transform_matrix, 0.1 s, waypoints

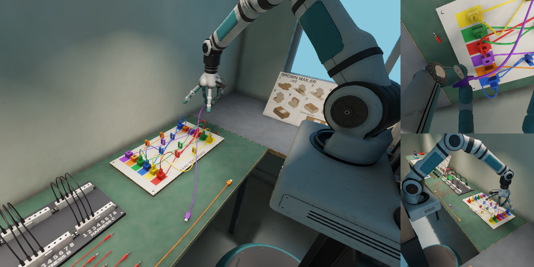R 584 -286 962, -2 0 -100, 98 19 -2, 82, tips 0 -13 148, 111 -36 130, 69 95 129, -11 12 148, -112 -36 129. Base. Camera 162 532 1367, 41 -74 -54, -85 -52 7
matrix: -0.195 0.981 -0.020 0.584 0.981 0.195 0.003 -0.286 0.007 -0.019 -1.000 0.962; gripper: 0.082; thumb: 0.000 -0.013 0.148; index: 0.111 -0.036 0.130; middle: 0.069 0.095 0.129; ring: -0.011 0.012 0.148; little: -0.112 -0.036 0.129
base: 0.000 0.000 0.000

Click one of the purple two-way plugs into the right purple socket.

matrix: -0.245 0.969 -0.041 0.664 0.969 0.246 0.002 -0.281 0.012 -0.039 -0.999 0.916; gripper: 0.067; thumb: 0.000 -0.008 0.145; ring: -0.008 0.004 0.144; little: -0.110 -0.036 0.130
